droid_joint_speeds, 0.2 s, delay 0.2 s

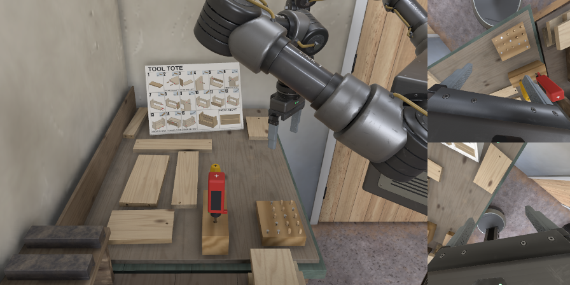R joints 129 25 -138 79 -68 40 -39, 599 -334 339, 0 1 -100, -7 -100 -1, 110. L joints 118 17 -96 132 -74 21 -153, 373 103 290, 0 0 -100, 0 100 0, 110. Torso joints 765. Base. Camera 8 846 741, 55 -66 -51, -77 -64 1

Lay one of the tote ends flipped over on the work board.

[-0.01, 0.01, -0.01, -0.02, 0.01, 0.01, -0.03, 0.00, 0.00, -0.03, 0.00, -0.02, 0.00, 0.01, 0.01, 0.00, 0.000, 0.006, 0.000, 0.00]
